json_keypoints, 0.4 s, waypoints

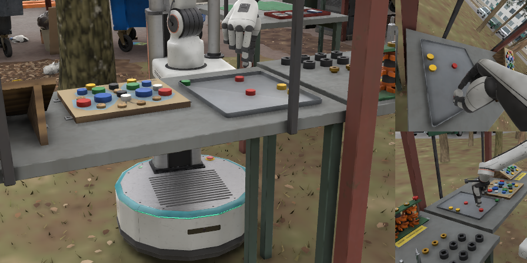R 527 95 75, 0 1 -100, 81 -59 0, 12, tips 21 43 176, 22 89 178, 9 62 94, -14 57 83, -30 57 75. Camera 2175 -516 483, -90 24 -35, 26 97 -1
{"arm": {"points": [527.1, 93.9, 195.4, 514.4, 103.8, 75.5, 540.0, 85.2, 75.4], "thumb": [21.4, 42.5, 176.5], "index": [21.9, 88.7, 178.1], "middle": [8.9, 62.2, 94.3], "ring": [-13.9, 57.2, 83.2], "little": [-30.2, 57.5, 75.1]}}

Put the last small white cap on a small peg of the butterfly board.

{"arm": {"points": [544.2, -1.5, 203.7, 537.6, 5.8, 83.7, 552.0, -8.1, 83.7], "thumb": [22.2, 50.8, 174.6], "index": [22.5, 82.0, 176.3], "middle": [8.9, 63.2, 89.9], "ring": [-14.4, 58.8, 80.5], "little": [-30.1, 58.4, 72.6]}}
